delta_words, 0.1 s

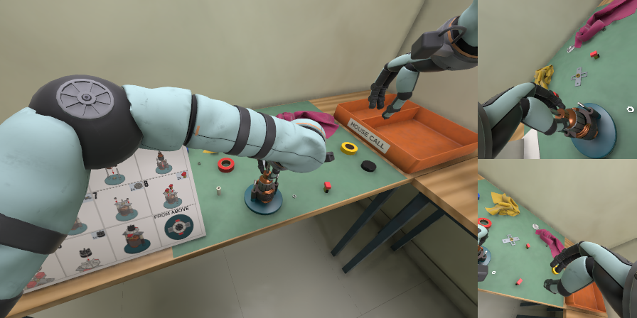R 266 179 331, 0 100 0, 3 0 100, 22, tips 12 22 104, 20 57 105, 5 57 105. L 83 389 358, -1 100 1, 37 1 -93, 14, tips 12 -26 104, 20 -52 105, 4 -54 105. Base. Camera 507, 1 69 73, 100 -2 0

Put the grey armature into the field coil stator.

R right 0t500499500 L down 11 close 14t502487496i499507498m500505498 B500500500
